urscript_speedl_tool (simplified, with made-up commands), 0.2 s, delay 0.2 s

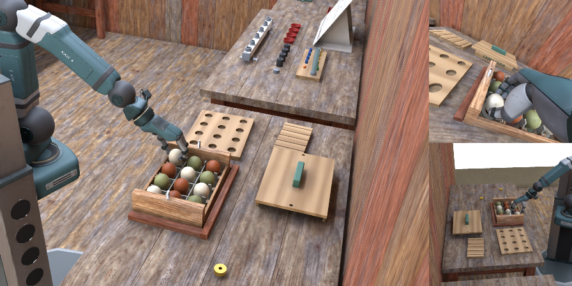R -70 790 1178, 22 96 19, 87 -10 -48, 32, tips 14 22 124, 22 69 126, 4 69 125. Base. Camera 858, 3 54 84, 100 -6 0

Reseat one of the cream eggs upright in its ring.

speedl(in_tool([-0.001, -0.002, 0.001, -0.03, 0.12, 0.16]), a=5)
rq_move(209)
set_thumb([0.000, 0.000, 0.000])
set_index([0.000, 0.000, 0.000])
set_middle([0.000, 0.000, 0.000])
set_base([0.000, 0.000, 0.00])
